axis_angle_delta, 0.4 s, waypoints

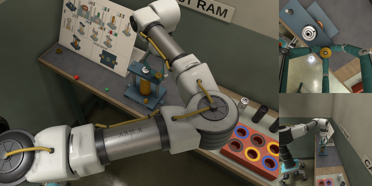R 529 -377 174, 0 0 -100, 7 -100 0, 23, tips 0 -18 199, 16 9 199, -15 9 198. Base. Camera -74 -487 938, 54 17 -82, 29 -96 0

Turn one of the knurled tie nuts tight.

position: 0.0 0.0 0.1; rotation: 0.00 0.01 -1.00 14.6; gripper: 2.2; thumb: 0.0 -0.1 0.0; index: 0.1 0.0 0.0; middle: -0.1 0.0 0.0
base: 0.0 0.0 0.0
